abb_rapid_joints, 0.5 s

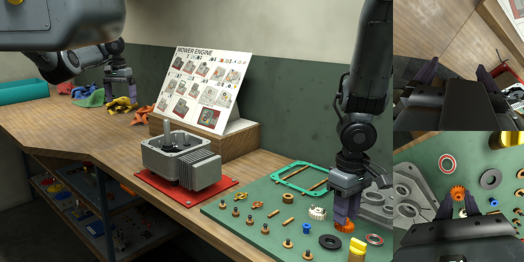R joints 69 83 -127 91 -32 -4 45, 244 -574 48, 0 0 -100, -79 62 0, 30. L joints 40 -7 25 59 -77 -111 60, 590 229 193, 0 0 -100, 0 -100 0, 94. Torso joints 656. Base. Camera -513 -499 521, 88 34 -34, 34 -94 -4
T_ROB_R: MoveAbsJ [68.8,82.9,-127.2,91.1,-31.9,-3.7,45.2], vmax, fine, tool0;
T_ROB_R: g_MoveTo 30.4;
T_ROB_L: MoveAbsJ [40.1,-6.9,24.8,59.3,-76.8,-111.3,60.3], vmax, fine, tool0;
T_ROB_L: g_MoveTo 94.0;
Set_torso [656.0];
Set_base [0.0,0.0,0.0];

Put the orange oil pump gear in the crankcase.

T_ROB_R: MoveAbsJ [67.7,81.9,-127.5,90.2,-30.3,-3.5,45.5], vmax, fine, tool0;
T_ROB_R: g_MoveTo 9.3;
Set_base [-0.1,-0.1,0.0];
